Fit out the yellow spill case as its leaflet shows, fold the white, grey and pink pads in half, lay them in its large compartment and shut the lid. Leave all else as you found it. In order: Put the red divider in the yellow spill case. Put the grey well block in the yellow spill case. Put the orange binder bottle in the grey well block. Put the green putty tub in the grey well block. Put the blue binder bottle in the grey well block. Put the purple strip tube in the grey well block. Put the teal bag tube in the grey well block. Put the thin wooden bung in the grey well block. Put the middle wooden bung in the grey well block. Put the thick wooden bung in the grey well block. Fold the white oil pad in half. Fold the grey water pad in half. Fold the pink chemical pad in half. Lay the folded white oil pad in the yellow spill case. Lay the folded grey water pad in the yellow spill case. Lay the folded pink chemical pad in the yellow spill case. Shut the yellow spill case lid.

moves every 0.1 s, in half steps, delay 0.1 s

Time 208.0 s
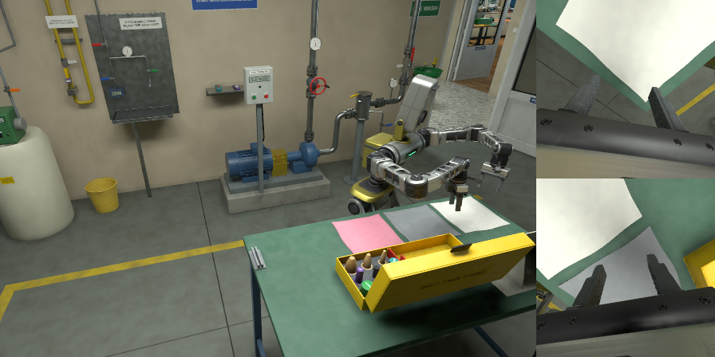C530 R719737583508599489493490401060e652688551 L777735617493600496432498573071e791688691

R520526537507478501500 L503526489496530500500
R520524537506476499500 L504524491497530499497
R518524538508476498500 L504524491498530501500
R518524538506478499500 L506526490498528501497
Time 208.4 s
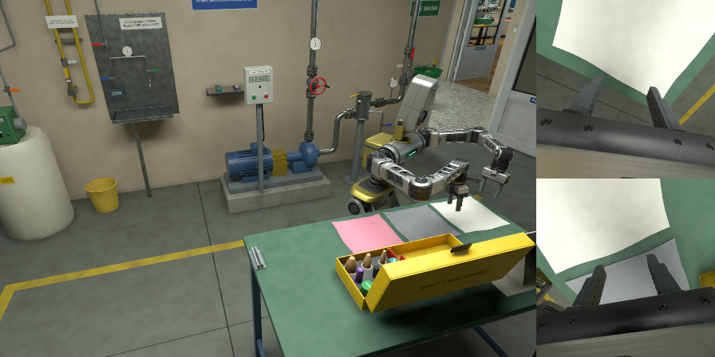C530 R723742591510599496510495401060e657692553 L778741615492600496450499587065e791691689

R517528536506478499500 L505528488498530501500
R515534531506480499500 L504530491498528501500
R510542522504486500500 L502542495498522501500
R508548514 L502552495500514500500
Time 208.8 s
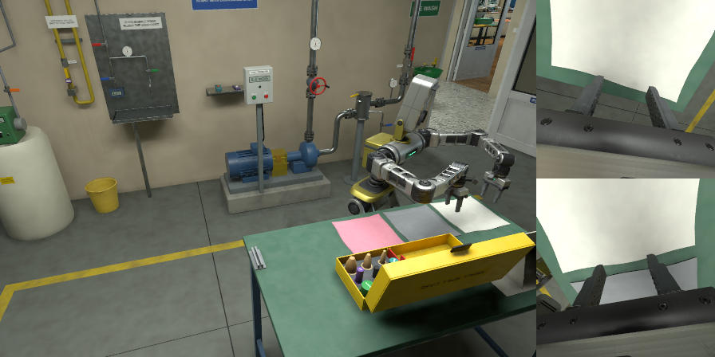C530 R726749598510599502525499403060e662696554 L779747613490599497469500595062e791694687

R504544507 L501552497500508500500e500514496
R501534502 L499542498
R500518500 L500522500
hold
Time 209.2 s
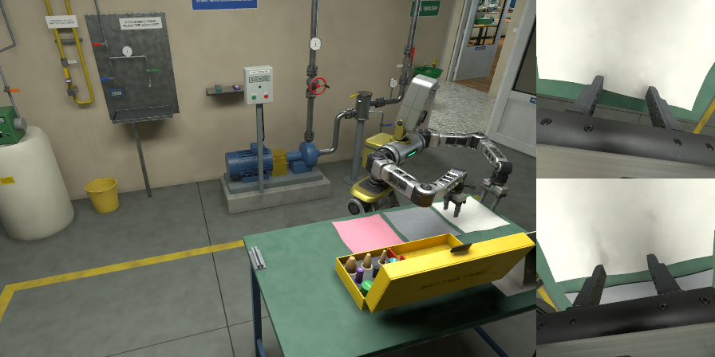C530 R727757600510599502526499404060e663701555 L779757613490599497474500597062e791697686

hold
hold
R499504498 L501504502
R499510498 L503510501
R499516498503500501500 L502516499
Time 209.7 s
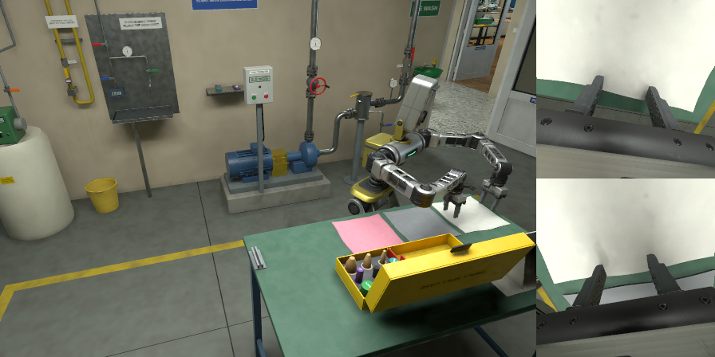C530 R727758600510599502526499403060e663702555 L779758613490599497474500597062e791698686

R499518498 L502518499
R499516498 L502516499
R500512500 L502512499499498498500
hold
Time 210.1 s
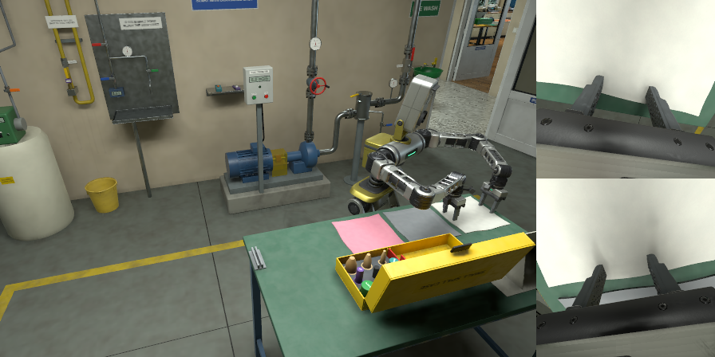C530 R726761599510599503526501404060e663704555 L779761613490599497474500597062e790699686

hold
hold
R500500500 L500502500
R500502500 L500504500
R500504500 L498506501
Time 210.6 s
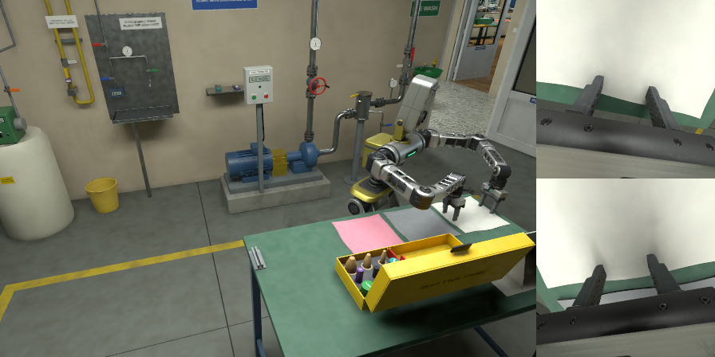C530 R726762599510599503526500403060e662704555 L779762613490599497473501596062e790699686

R500504500 L498508501500500500497
R500504500 L498510501500500500496
L500510500
R500504500
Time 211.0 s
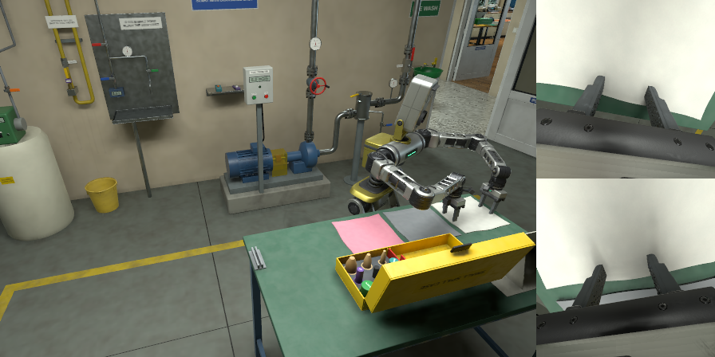C530 R726762599510599503526500403060e663705555 L779763613491600497473501596059e790700686

R500506500 L500508500
R500506500500500500490 L500508500501500502492
R500504500500500500490
hold
R502506499
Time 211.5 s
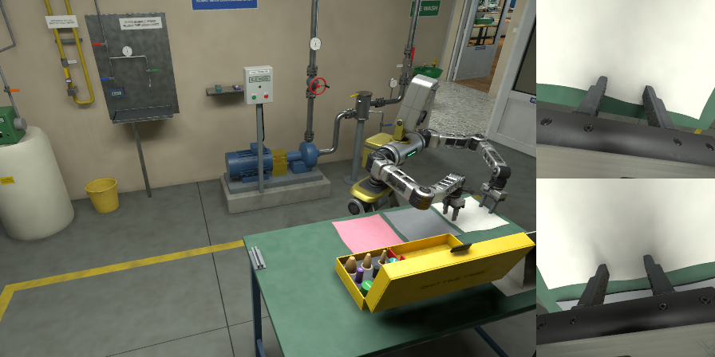C530 R726762599510599503526500403051e663705555 L779763613490599497473500596052e790700686

R502506499501500502493 L500508500500500500490
hold
hold
R500504500
R500504500500500500490 L500508500500500500493
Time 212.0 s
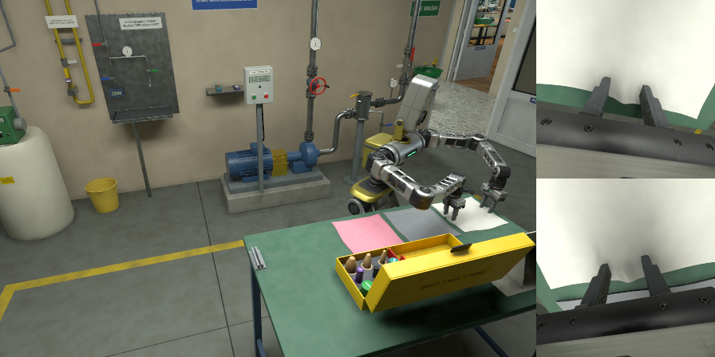C530 R727763599510599503526500403045e663705555 L779763613490600497473500596043e790700686

R500506500500500500490
hold
R500504500
R500504500500500500493 L500506500500500500490
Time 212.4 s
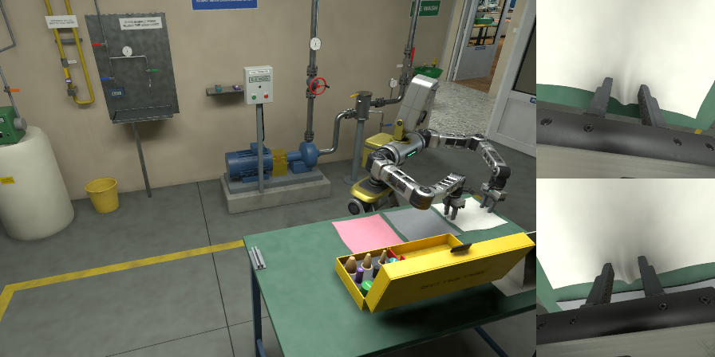C530 R727763599510599503526500403036e663705555 L779763613491600497473500596038e790700686

R500506500 L500508500500500500490
hold
hold
R500504500501500502490 L500508500501500502492
R500504500501500502490
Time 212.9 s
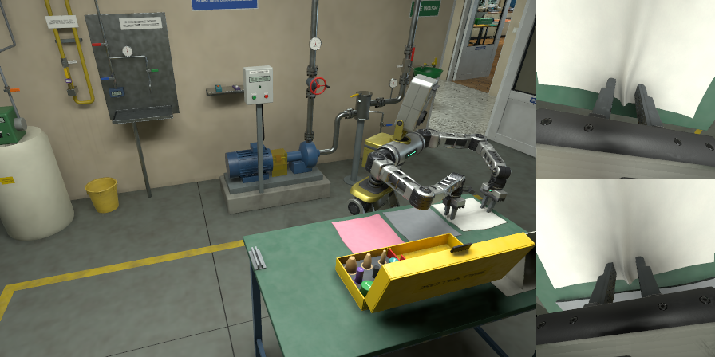C530 R727763599510599503526500403030e663705555 L779763613491600497473500596029e790700686

hold
hold
R500506500500500500493 L500508500500500500490
L500508500500500500490
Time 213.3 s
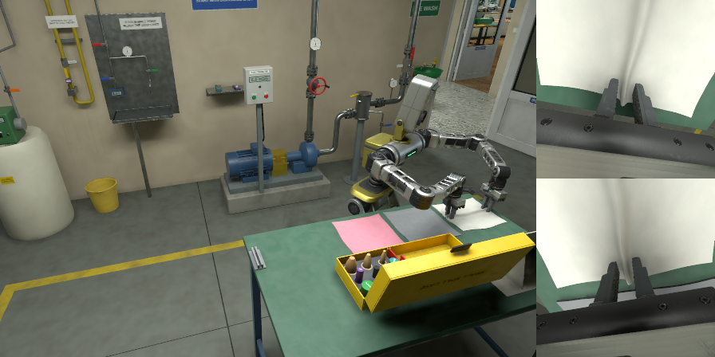C530 R726763599510599503526500403020e663705555 L779763613491600497473500596014e790700686

hold
hold
R500506500502500499493 L500508500500500500494
hold
R500504500
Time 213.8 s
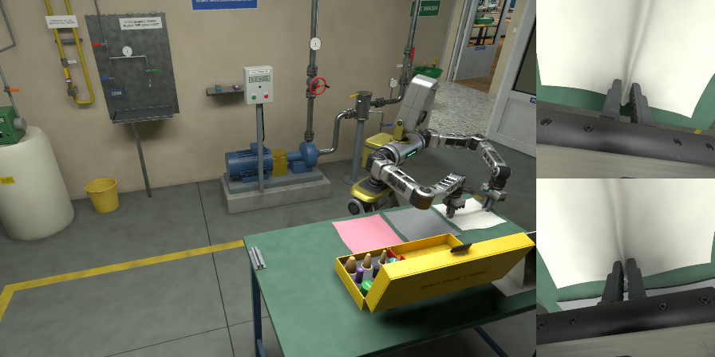C530 R727763599510599503526500403008e663705555 L779763613491600497473500596013e790700686

hold
R500506500
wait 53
R500496500 L500498500499502503500
R500484500 L501488502
R499470503498500501500 L500472504
